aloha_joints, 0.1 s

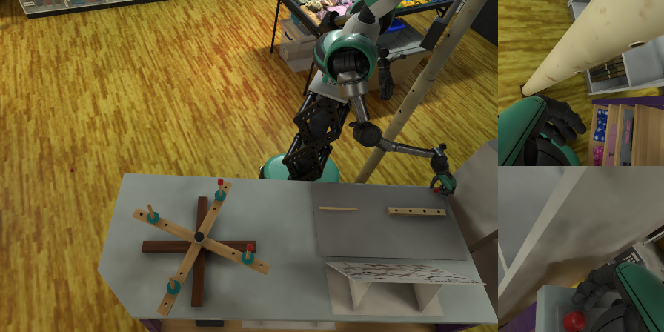R joints 34 21 -36 64 17 -51 30, 602 -215 867, -1 0 -100, 100 -7 -1, 36, tips 15 22 124, 24 72 125, 6 72 125, -10 40 66, -21 39 59. L joints -53 25 20 132 65 -55 61, 239 218 946, 12 -90 -41, -59 -40 70, 52, tips 15 -13 124, 21 -80 125, 4 -81 125, -12 -80 121, -27 -83 110. Torso joints 413. Base. Camera 56 -1359 2077, -19 56 -80, 90 42 8
[-0.923, 0.433, 0.355, 2.300, 1.139, -0.968, 1.068, 0.55, 0.015, -0.013, 0.124, 0.021, -0.080, 0.125, 0.004, -0.081, 0.125, -0.012, -0.080, 0.121, -0.027, -0.083, 0.110, 0.594, 0.374, -0.624, 1.110, 0.303, -0.893, 0.526, 0.37, 0.015, 0.022, 0.124, 0.024, 0.072, 0.125, 0.006, 0.072, 0.125, -0.010, 0.040, 0.066, -0.021, 0.039, 0.059, 0.413, 0.000, 0.000, 0.000]

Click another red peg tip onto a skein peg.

[-0.923, 0.433, 0.355, 2.300, 1.139, -0.968, 1.068, 0.55, 0.015, -0.013, 0.124, 0.021, -0.080, 0.125, 0.004, -0.082, 0.125, -0.012, -0.080, 0.122, -0.027, -0.082, 0.109, 0.594, 0.374, -0.625, 1.111, 0.301, -0.893, 0.527, 0.35, 0.015, 0.024, 0.124, 0.024, 0.070, 0.125, 0.006, 0.070, 0.125, -0.010, 0.040, 0.066, -0.022, 0.039, 0.059, 0.413, 0.000, 0.000, 0.000]
